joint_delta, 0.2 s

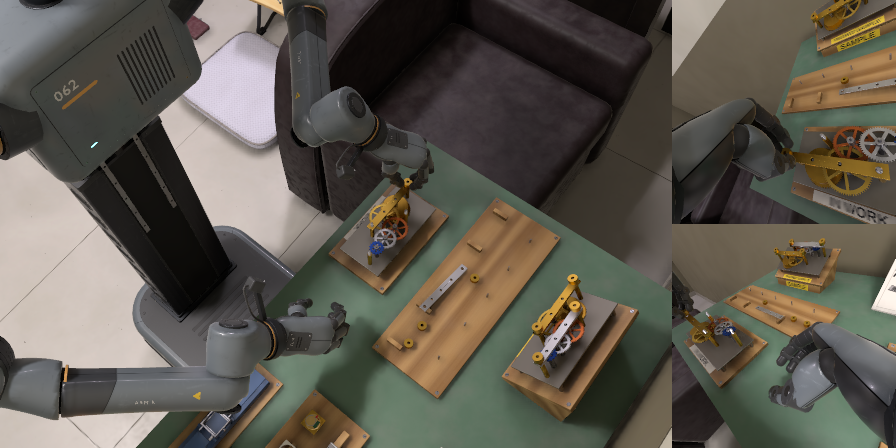R joints 30 46 -63 88 -91 29 -166, 440 19 63, -39 55 -74, 90 41 -16, 30, tips 17 23 123, 26 70 125, 6 70 125, -15 71 121. L joints -14 52 -33 129 -8 -82 90, 408 302 94, 3 3 -100, -76 -64 -4, 8, tips 16 -34 123, 25 -58 124, 6 -59 124, -14 -43 56. Torso joints 806. Base. Camera 793 -230 1158, -35 32 -88, 75 66 -7

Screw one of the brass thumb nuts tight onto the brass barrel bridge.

R502499499499499501502501t500500500i500500500m500499500r500500500 L446637531518560734387492t501492498i500502499m500504498r500500500
